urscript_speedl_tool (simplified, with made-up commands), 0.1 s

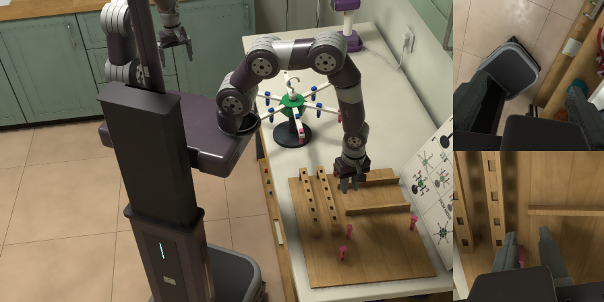R 293 1221 1120, 0 100 1, 96 0 27, 26. L -268 1090 1694, 0 100 0, 96 0 28, 94. Base. Camera 1363, -5 68 73, 100 7 0

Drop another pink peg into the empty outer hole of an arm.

right: speedl(in_tool([-0.231, -0.061, 0.088, 0.01, -0.02, 0.55]), a=5)
right: rq_move(185)
left: speedl(in_tool([-0.003, -0.002, -0.001, 0.00, 0.00, 0.00]), a=5)
left: rq_move(0)
set_base([0.000, 0.000, 0.00])
